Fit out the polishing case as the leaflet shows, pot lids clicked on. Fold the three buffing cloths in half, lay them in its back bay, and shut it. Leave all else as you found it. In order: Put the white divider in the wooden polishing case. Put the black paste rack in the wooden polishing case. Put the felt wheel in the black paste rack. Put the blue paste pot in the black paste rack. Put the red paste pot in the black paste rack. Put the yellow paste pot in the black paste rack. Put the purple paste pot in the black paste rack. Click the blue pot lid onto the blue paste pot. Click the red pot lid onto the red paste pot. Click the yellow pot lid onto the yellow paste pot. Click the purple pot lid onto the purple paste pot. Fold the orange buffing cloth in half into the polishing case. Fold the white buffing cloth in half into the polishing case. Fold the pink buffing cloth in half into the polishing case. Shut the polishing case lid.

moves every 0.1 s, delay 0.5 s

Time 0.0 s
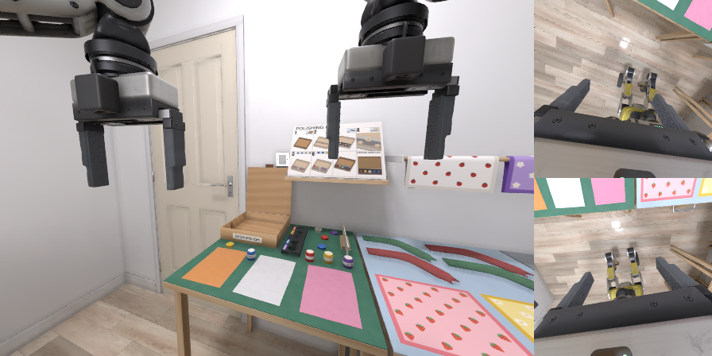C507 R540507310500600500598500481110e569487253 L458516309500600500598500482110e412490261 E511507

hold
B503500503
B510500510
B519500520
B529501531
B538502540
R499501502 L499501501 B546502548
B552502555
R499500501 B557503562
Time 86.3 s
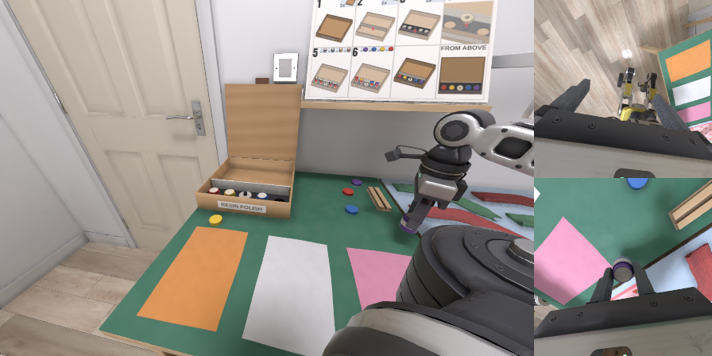C530 R587579326500600500559500581035e616536261 L410507240500600500574500567110e421480174 E458530

R456501520e483507549
R456500520e479510549
R456500520e474515549
R456500520
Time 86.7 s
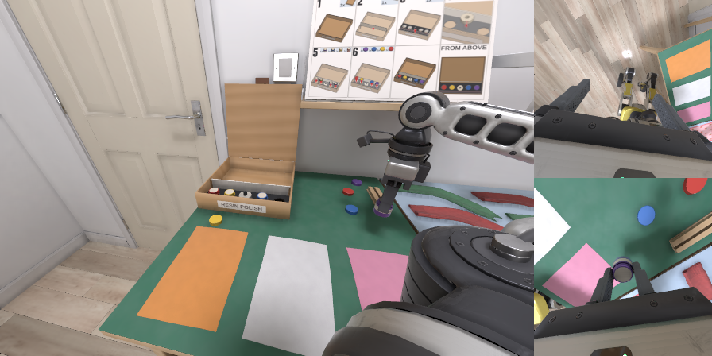C531 R571575333500600500559500581035e614531277 L411507240500600500574500567110e421480174 E458530

R455500521
R455500520
R456500520
R456500520e457512532
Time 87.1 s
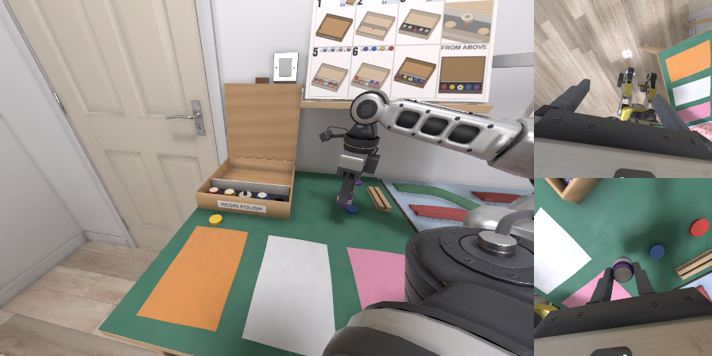C531 R551575342500600500559500581035e607534299 L411506240500600500574500567110e421480174 E458530

R458502519e458508526
R470510513e473505515
R485517507e489506505
R495517503e497505501
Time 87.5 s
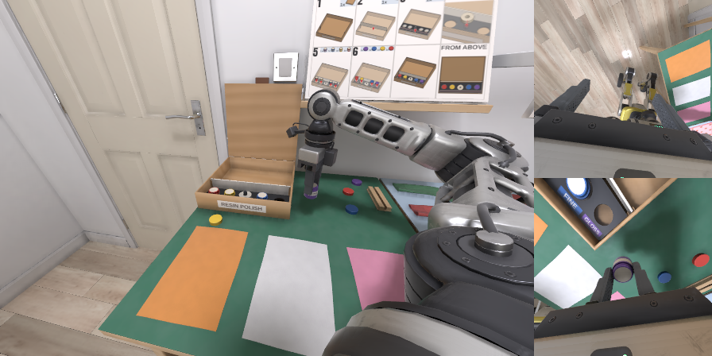C531 R531574351500600500559500581035e592542320 L410506240500600500574500567110e421480174 E458530

R499513500500500500500e502502499
hold
hold
R500500500
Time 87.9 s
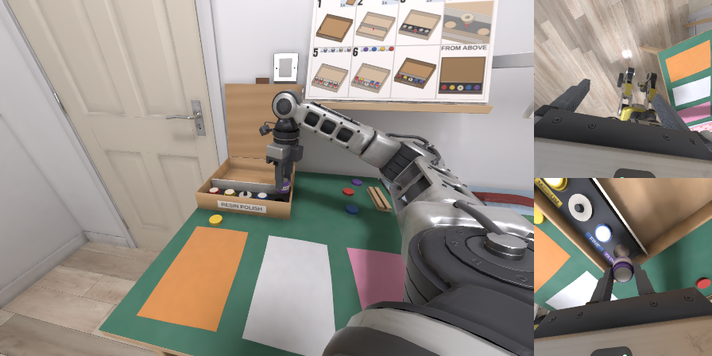C531 R514577359500600500559500581035e575546331 L411507240500600500574500567110e421480174 E458530

hold
hold
R501502500
R501505500
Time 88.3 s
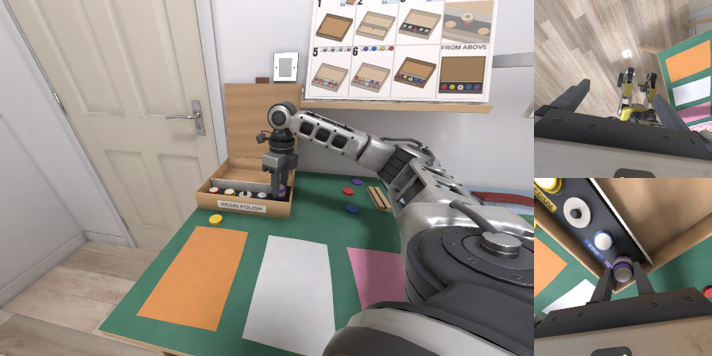C531 R512582360500600500559500581035e575547331 L410506240500600500574500567110e421480174 E458530

R501506500
R500505500
R500505500
R500506500
R500506500
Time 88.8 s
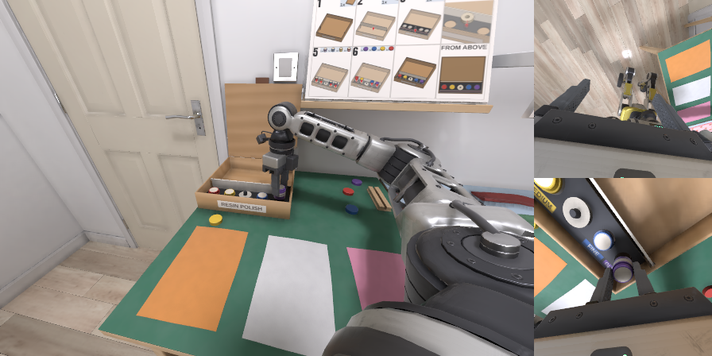C531 R512583360500600500559500581035e575548331 L410506240500600500574500567110e421480174 E458530

R500505500
R500505500
R500505500
R500505500
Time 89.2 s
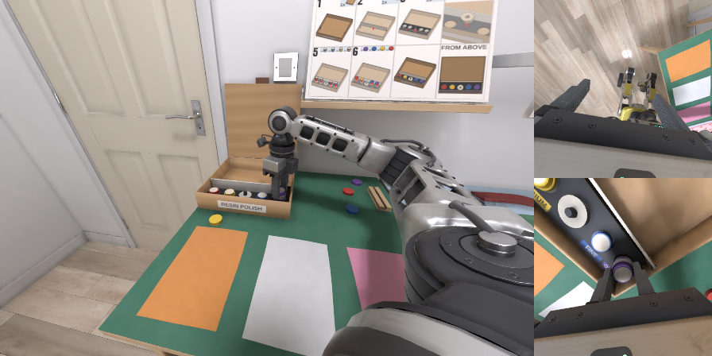C531 R512585360500600500559500581035e576548330 L410506240500600500574500567110e421480174 E458530

R500506500
R500506500
R500505500
R500505500
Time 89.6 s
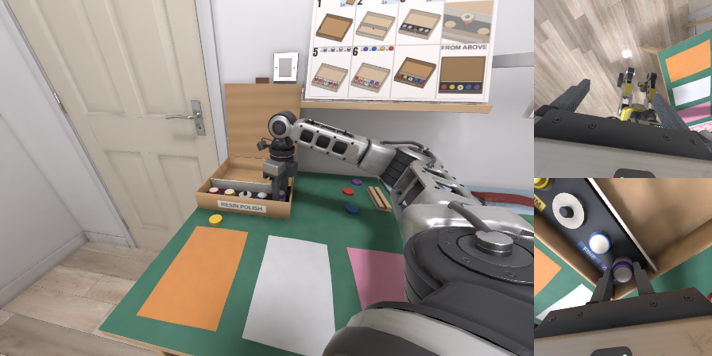C531 R512588360500600500559500581035e576549330 L410506240500600500574500567110e421480174 E458530

R500506500
R500506500
R500500500
hold
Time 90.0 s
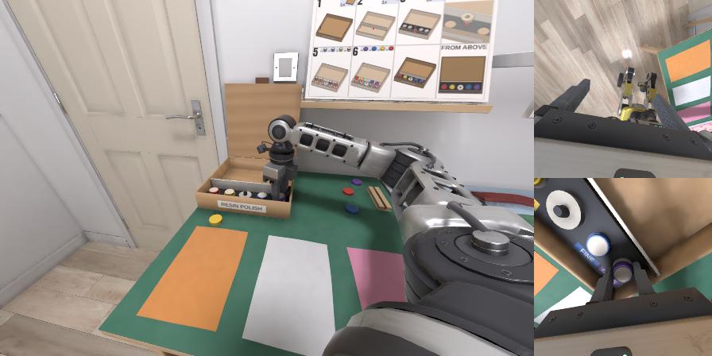C531 R512590360500600500559500581035e576549330 L410506240500600500574500567110e421480174 E458530

hold
hold
hold
hold
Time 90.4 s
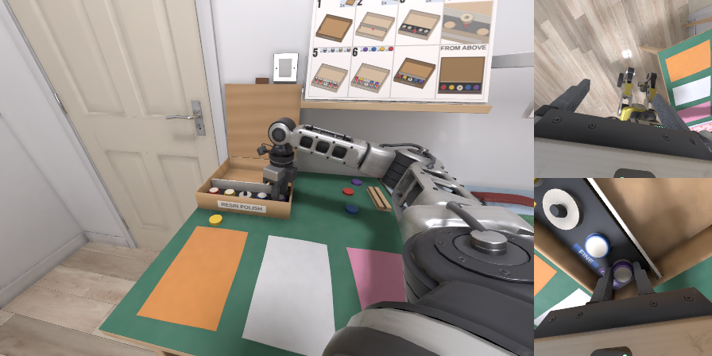C530 R512591360500600500559500581035e577549330 L410506240500600500574500567110e421480175 E458530

R500500500500500500510
R500500500500500500507
hold
hold
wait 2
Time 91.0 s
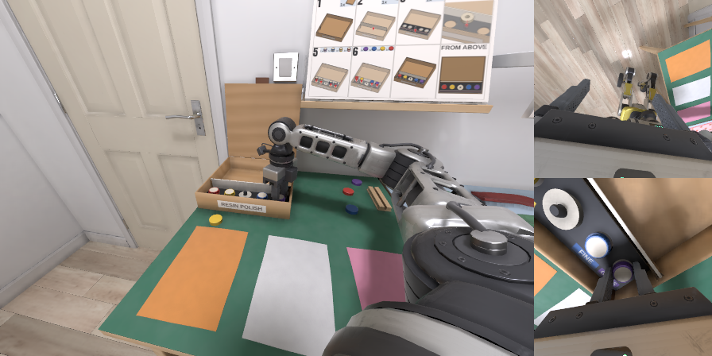C531 R512591360500600500559500581035e577549330 L410506240500600500574500567110e421480174 E458530

R500493500
R500485500
R501477499
R506474499500500500505
R520480496
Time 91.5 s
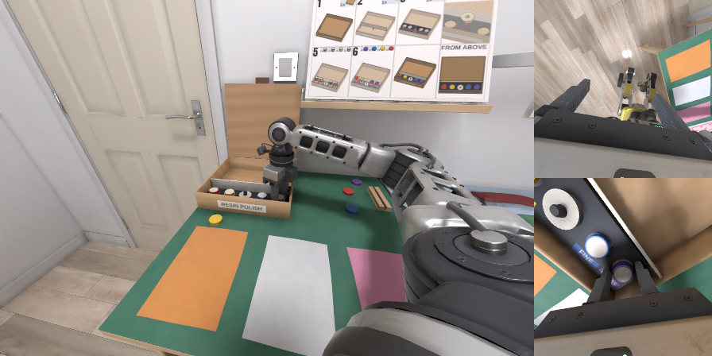C531 R512591360500600500559500581042e577549330 L410506240500600500574500567110e421480174 E458530

R535490494500500500504
R543497493
R544502492
R544505493
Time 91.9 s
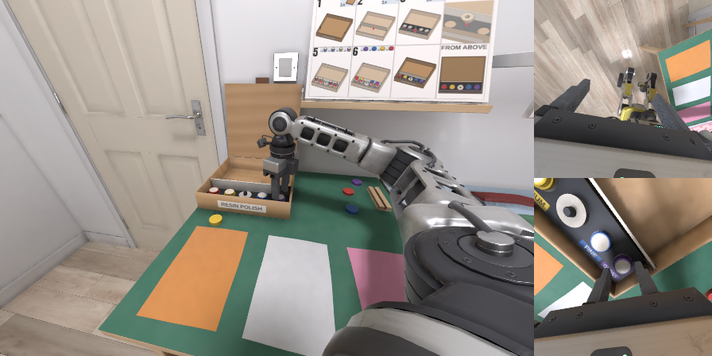C531 R513584360500600500559500581043e576548330 L410506240500600500574500567110e421480174 E458530

R543508496
R542510498
R541512498
R540513499
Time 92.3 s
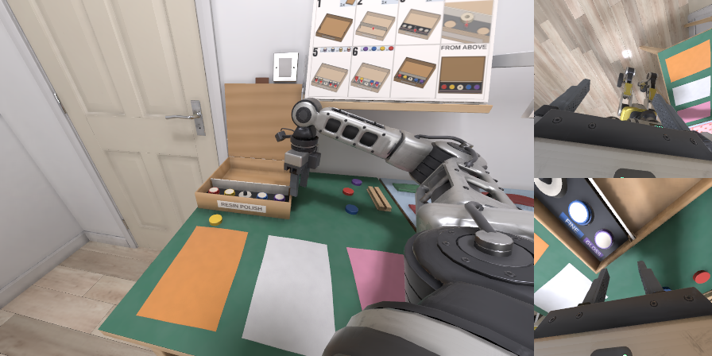C531 R528580357500600500559500581051e587544323 L410506240500600500574500567110e421480174 E458530

R539513500e514492476
R537515500
R532516501
R521518502
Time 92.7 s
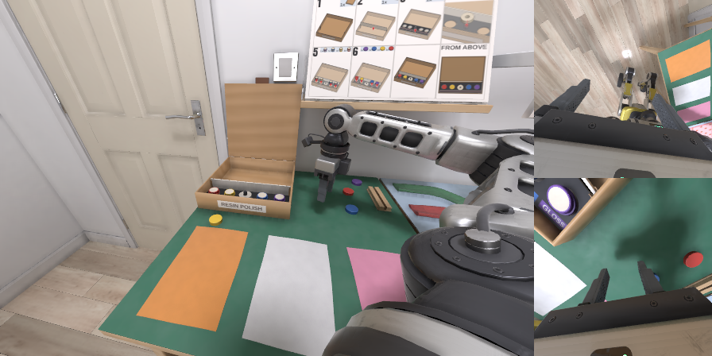C531 R548584355500600500559500581051e601537310 L410506240500600500574500567110e421480174 E458530

R511518503
R505514503
R502509502
R501505502
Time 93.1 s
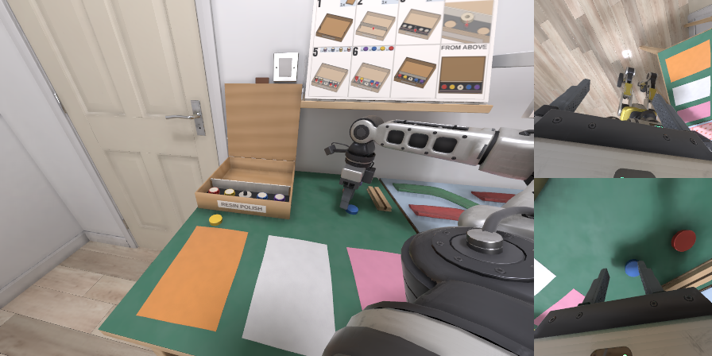C531 R564590355500600500559500581051e607532298 L410506240500600500574500567110e421480174 E458530

hold
R500500500
R500500500500500500478
R500500500
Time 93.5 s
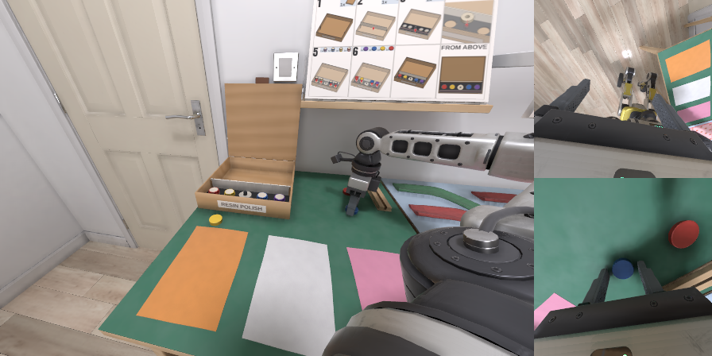C531 R569597356500600500559500581051e608531296 L410506240500600500574500567110e421480174 E458530

hold
hold
hold
R500500500500500500504
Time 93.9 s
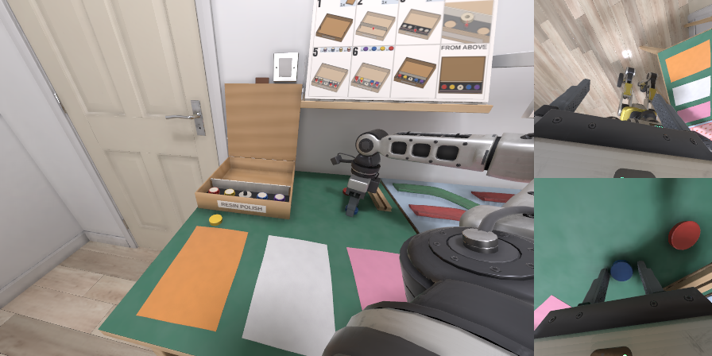C531 R569598357500600500559500581049e608531297 L410506240500600500574500567110e421480174 E458530

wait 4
R499495499
R496489498
R485483498
R471479498
R463478498
R461478498
R460479499
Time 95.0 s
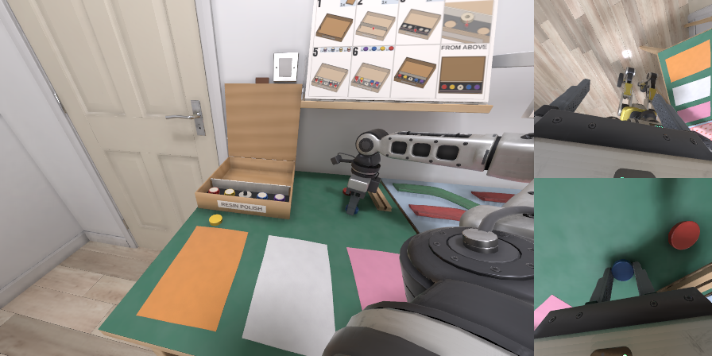C531 R569597356500600500559500581036e608531296 L410506240500600500574500567110e421480174 E458530

R459482499
R457487501
R456491504
R456496506
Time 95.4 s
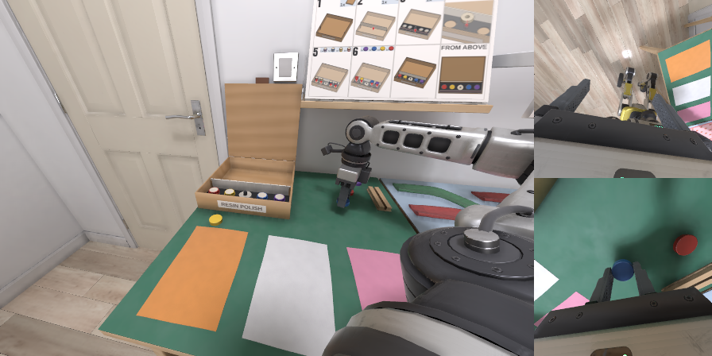C531 R558588355500600500559500581036e606533301 L410506240500600500574500567110e421480174 E458530

R455500508
R455501508500500500500e462511527
R455501508e459509524
R455500508
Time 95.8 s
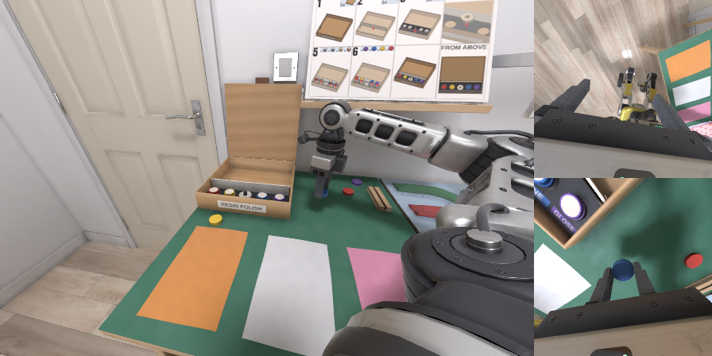C530 R540580355500600500559500581036e597539314 L410506240500600500574500567110e421480174 E458530

R457501507e460504517
R467501506e471497511
R477500504e482496506
R489500502
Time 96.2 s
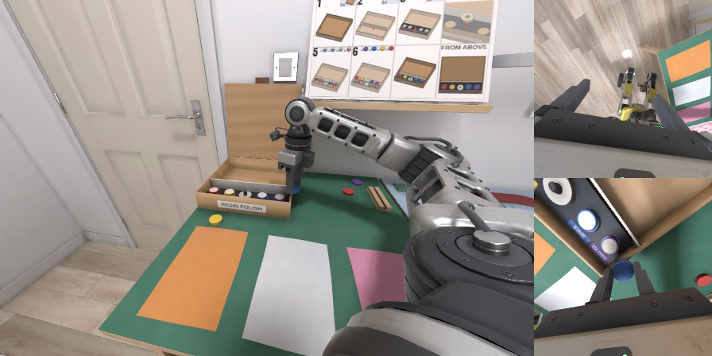C531 R520579358500600499559500581036e581546327 L411506240500600500574500567110e421480174 E458530

R497500501
hold
hold
R500502500
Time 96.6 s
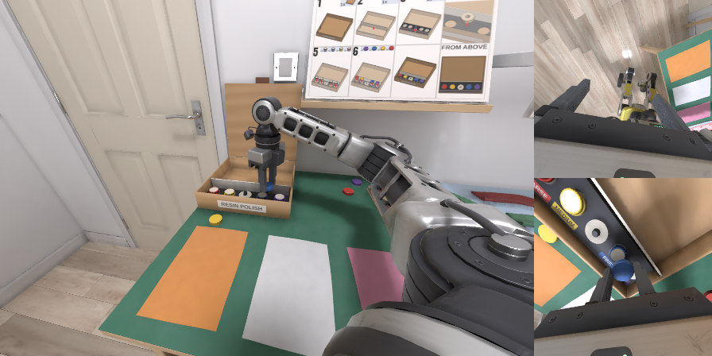C531 R502580362501600499559500581036e564548335 L411506240500600500574500567110e421480174 E458530

R500504500
R500505500
R500506501
R500506501
R500505500
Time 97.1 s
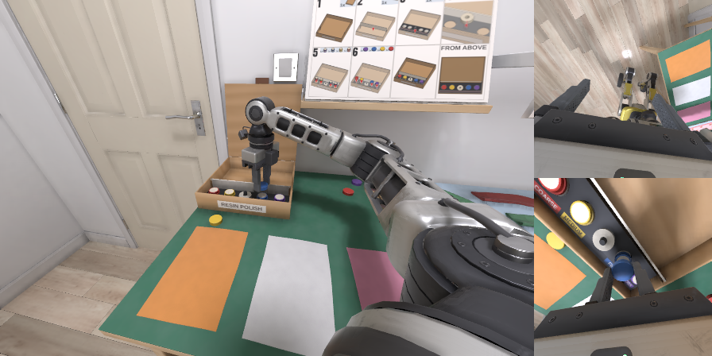C531 R499580362500600500559500581036e562547336 L410507240500600500574500567110e421480174 E458530

R500505500
R500506500
R500506500
R499505500
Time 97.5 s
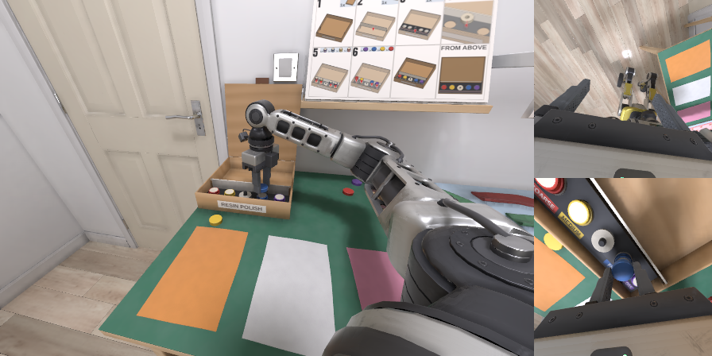C531 R499582362500600500559500581036e562548336 L410507240500600500574500567110e421480174 E458530

R500505500
R500506500
R500506500
R500506500
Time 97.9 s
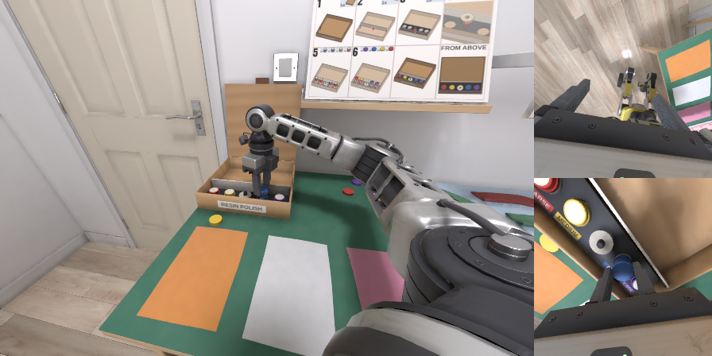C531 R499584362500600500559500581036e563549335 L410507240500600500574500567110e421480174 E458530

R500506500
R500507500
R500506500
R500500500
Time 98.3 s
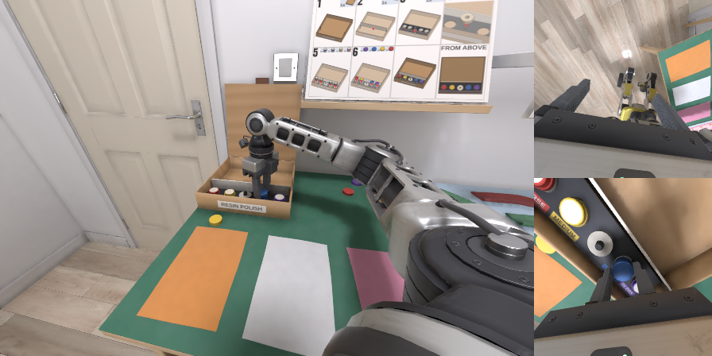C531 R499587362500600500559500581036e563550335 L410507240500600500574500567110e421480174 E458530

hold
hold
hold
hold
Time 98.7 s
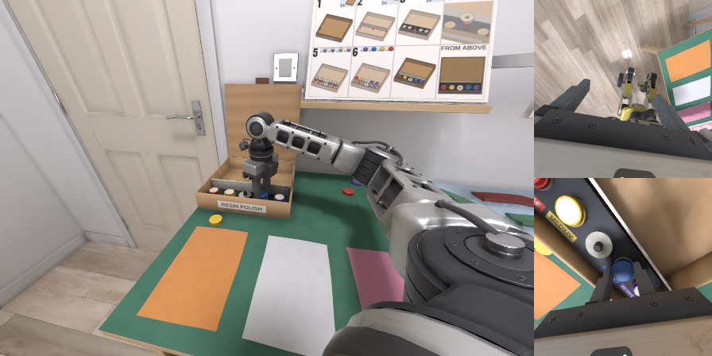C530 R499589362500600500559500581036e563550335 L410507240500600500574500567110e421480174 E458530

hold
R500500500500500500490
hold
hold
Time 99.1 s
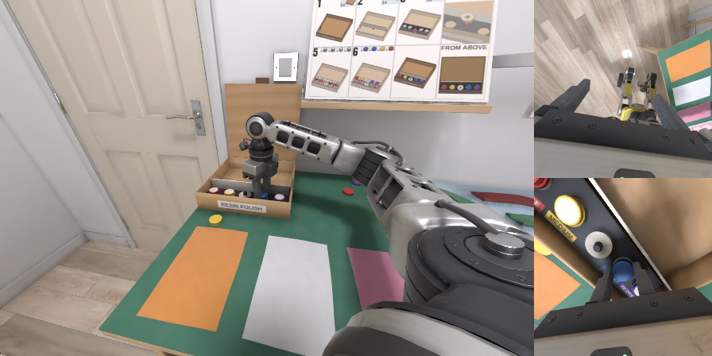C530 R499589362500600500559500581036e563550335 L410507240500600500574500567110e421480174 E458530

R500501500
R500503500
R500505500
R500507500
R500508500
R500510500
R500511500
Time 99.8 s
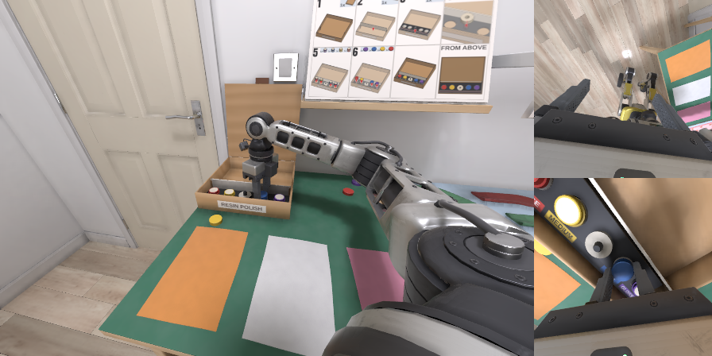C530 R499589362500600500559500581035e563550335 L410507240500600500574500567110e421480174 E458530

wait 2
R500513500
R500514500
R500516500
R501517500
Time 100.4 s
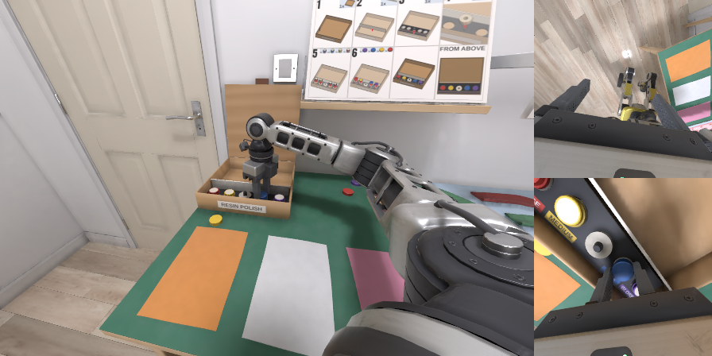C530 R498589363499600501559500581035e563551335 L410507240500600500574500567110e420480175 E458530

R500516500
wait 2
R500511500
R500506500
R500501500
R500497500
R500496500
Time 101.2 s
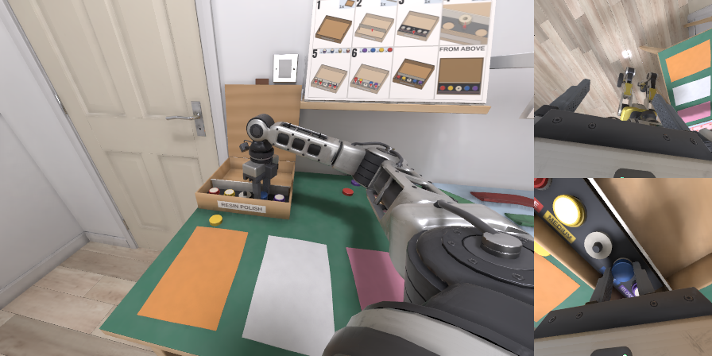C530 R498590363499600501559500581035e563551335 L410507240500600500574500567110e420480175 E458530

hold
hold
hold
R500502500
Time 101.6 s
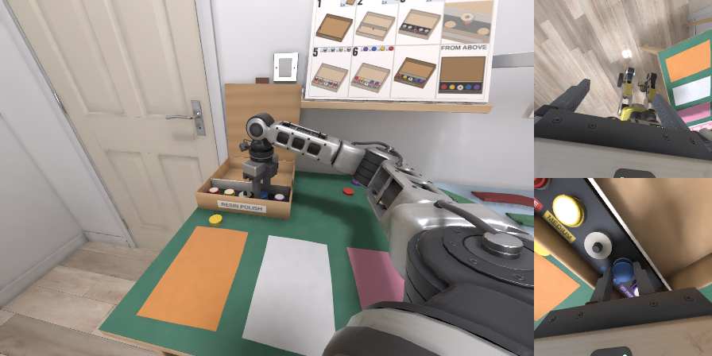C531 R499589362500600500559500581035e563551335 L410506240500600500574500567110e421480174 E458530

R500504500500500500510
R500503500500500500508
hold
hold
hold
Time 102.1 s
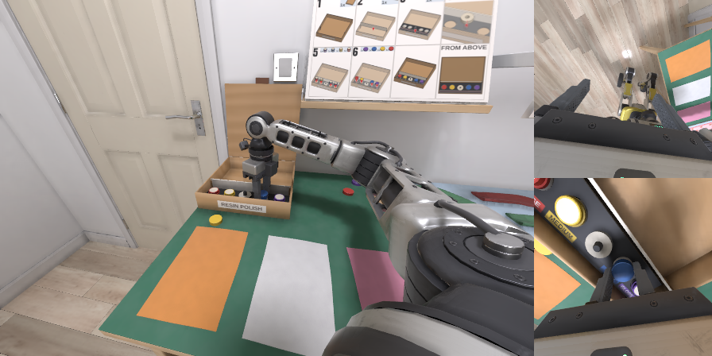C531 R499588362500600500559500581035e563550335 L411506240500600500574500567110e421480174 E458530

hold
R500492500
R502484499500500500503
R510479498
R521480496
R535488493
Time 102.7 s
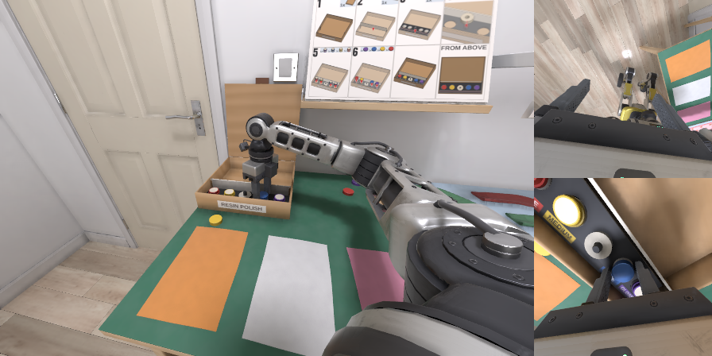C531 R499589362500600500559500581043e563551335 L410507240500600500574500567110e421480174 E458530

R545496492500500500504
R548501491
R548502490
R548506491
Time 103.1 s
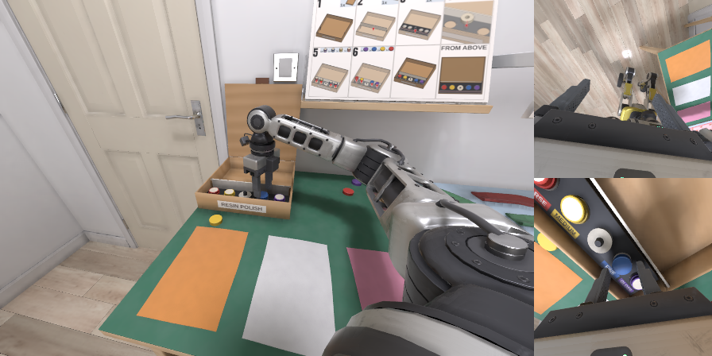C531 R501583362500600500559500581046e564549335 L410507240500600500574500567110e421480174 E458530

R547510493
R544515495
R542519497
R541521498
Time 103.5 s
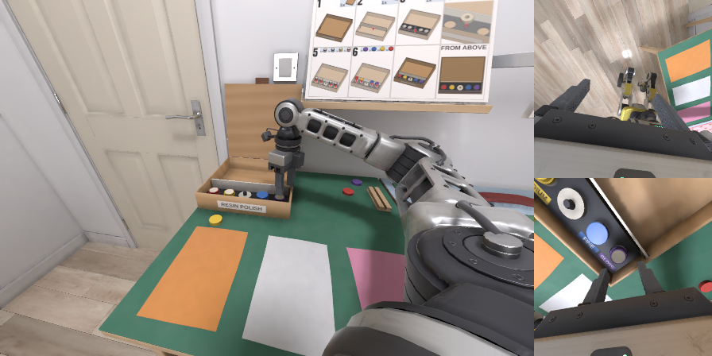C531 R519580359500600500559500581050e581546328 L410507240500600500574500567110e421480174 E458530

R540521500e517491475
R537516510
R534511522
R530506530
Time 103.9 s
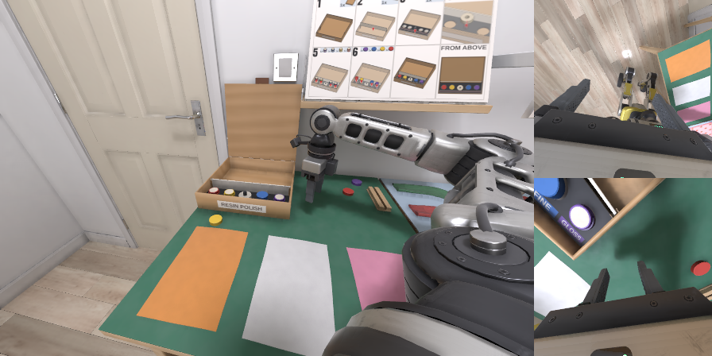C530 R539585355500600500559500581050e598539314 L410507240500600500574500567110e421480174 E458530

R527502535
R525500537
R523501536
R519504530
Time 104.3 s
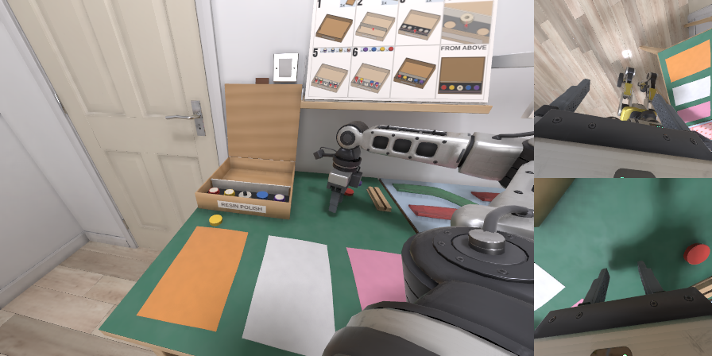C530 R557593357500600500559500581050e605535303 L410507240500600500574500567110e421480174 E458530

R515506522
R508507512501500499503
R502509505
R499503501500500500500
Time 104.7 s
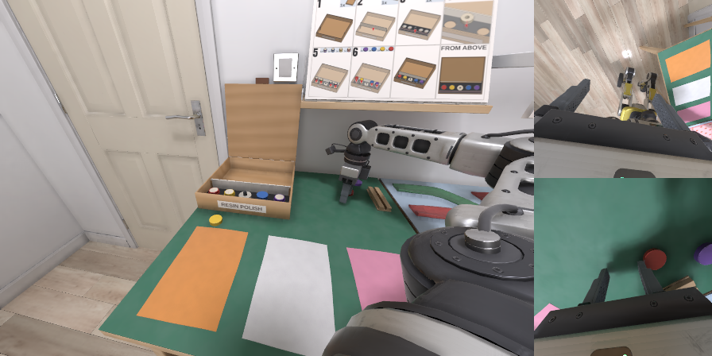C531 R570595371500600499559501581050e602536307 L410507240500600500574500567110e421480174 E458530

hold
hold
R500500500500500500476
hold
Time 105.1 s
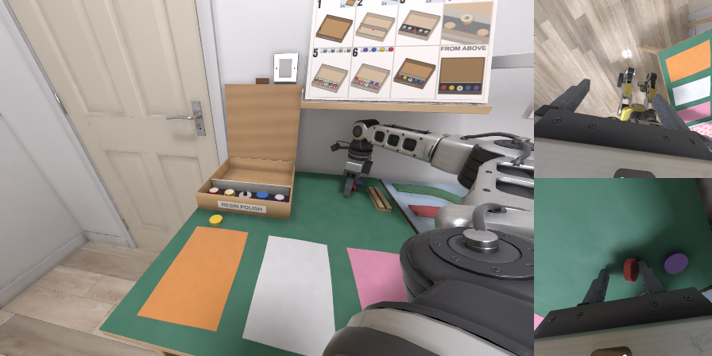C531 R576597381500600500559500581053e599539312 L410507240500600500574500567110e421480174 E458530

hold
hold
hold
hold
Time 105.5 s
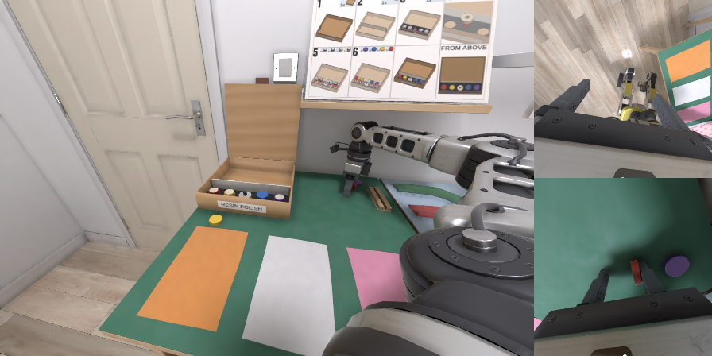C531 R576598381500600500559500581053e598539313 L410507240500600500574500567110e421480174 E458530

R499497499500500500519
R498494497500500500540
R497492495500500500526
R496492494
R495495494
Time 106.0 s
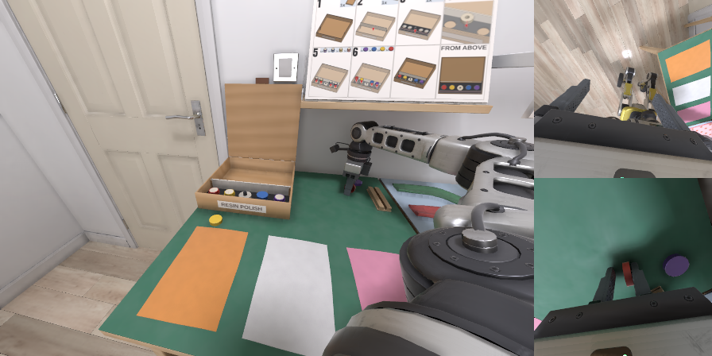C531 R576598381500600500559500581029e598539313 L410507240500600500574500567110e421480174 E458530

R495499493
R495501493
R496500494
R497500495
